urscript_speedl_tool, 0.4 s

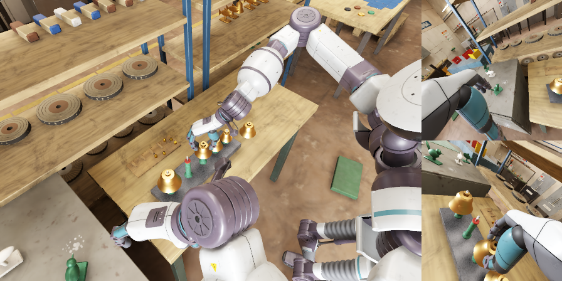R -10 844 667, 0 100 0, -99 0 10, 41, tips 22 25 153, 34 87 154, 9 86 154. L -91 555 187, 0 100 1, 99 0 -10, 119, tips 21 14 152, 30 -130 154, 6 -130 154. Base. Camera 992, 2 77 64, 100 -3 0

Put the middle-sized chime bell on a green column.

speedl(in_tool([0.002, 0.000, 0.025, 0.00, 0.00, 0.00]), a=5) # right
rq_move(199) # right
set_thumb([0.000, 0.000, 0.000]) # right
set_index([0.000, 0.000, 0.000]) # right
set_middle([0.000, 0.000, 0.000]) # right
speedl(in_tool([0.000, 0.000, 0.000, 0.00, 0.00, 0.00]), a=5) # left
rq_move(0) # left
set_thumb([0.000, 0.000, 0.000]) # left
set_index([0.000, 0.000, 0.000]) # left
set_middle([0.000, 0.000, 0.000]) # left
set_base([0.000, 0.000, 0.000])
